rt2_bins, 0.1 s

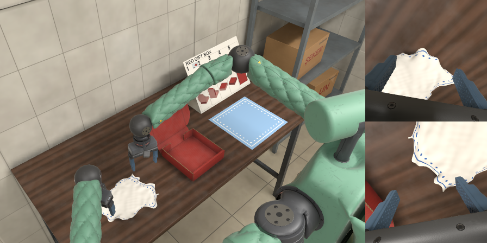R 697 255 127, -4 6 -100, 25 97 5, 90. L 641 510 129, 6 -8 -99, 91 42 3, 91. Base. Camera -81 777 1214, 53 -51 -68, -70 -72 0

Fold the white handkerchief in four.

0 131 131 123 128 128 122 67 127 123 123 128 130 140 72 128 128 128
